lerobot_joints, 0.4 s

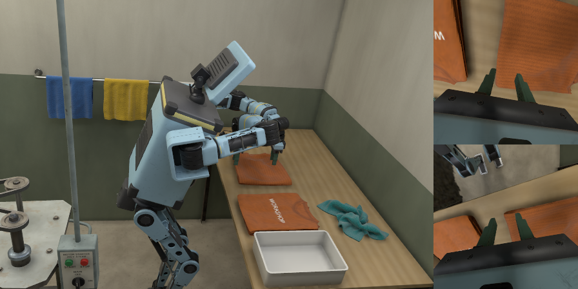R joints 121 -10 -107 96 -80 71 -72, 326 125 944, 0 -1 -100, 8 100 -1, 41. L joints 104 28 -90 89 85 -86 55, 530 128 944, 1 -1 -100, 9 100 -1, 41. Torso joints 460. Base. Camera -169 -1590 1981, 19 86 -47, 98 -16 11
{"right_j1.pos": 121.0, "right_j2.pos": -10.5, "right_j3.pos": -107.1, "right_j4.pos": 95.8, "right_j5.pos": -80.1, "right_j6.pos": 70.5, "right_j7.pos": -72.5, "right_grip.pos": 37, "left_j1.pos": 104.5, "left_j2.pos": 28.2, "left_j3.pos": -90.1, "left_j4.pos": 88.5, "left_j5.pos": 85.4, "left_j6.pos": -86.4, "left_j7.pos": 55.3, "left_grip.pos": 38, "t1.pos": 460.0, "forward.pos": 0.0, "left.pos": 0.0, "turn_left.pos": 0.0}

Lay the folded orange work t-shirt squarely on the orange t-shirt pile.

{"right_j1.pos": 121.2, "right_j2.pos": -10.5, "right_j3.pos": -107.8, "right_j4.pos": 94.9, "right_j5.pos": -79.5, "right_j6.pos": 69.8, "right_j7.pos": -57.9, "right_grip.pos": 37, "left_j1.pos": 104.3, "left_j2.pos": 27.0, "left_j3.pos": -90.0, "left_j4.pos": 86.1, "left_j5.pos": 85.0, "left_j6.pos": -86.3, "left_j7.pos": 38.3, "left_grip.pos": 38, "t1.pos": 460.0, "forward.pos": -0.1, "left.pos": -0.2, "turn_left.pos": 0.0}
